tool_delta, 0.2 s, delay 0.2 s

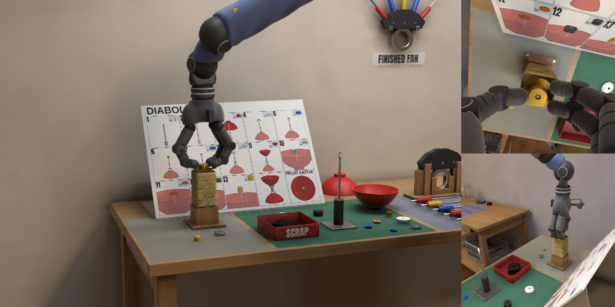R -71 335 1700, 0 100 1, 89 0 47, 27, tips 0 -26 159, 15 24 160, -15 24 160. Camera 487, 0 17 98, 100 1 0

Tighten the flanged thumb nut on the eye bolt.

R499499501499500409490t500503500i500493500m500493500
